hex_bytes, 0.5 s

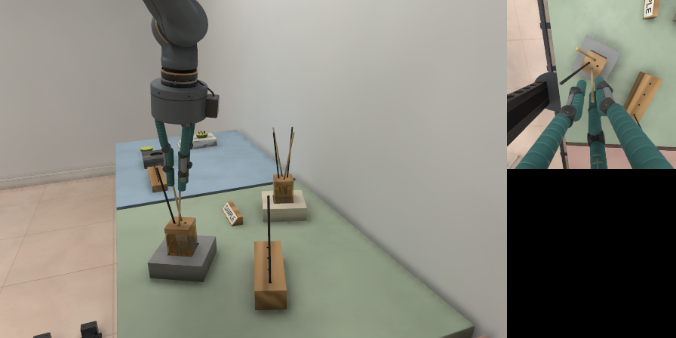R -158 287 693, -12 99 11, 50 -3 86, 18. Camera 505, -1 36 93, 100 3 0

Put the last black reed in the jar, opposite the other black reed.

5BC8084C081978F7FFD00
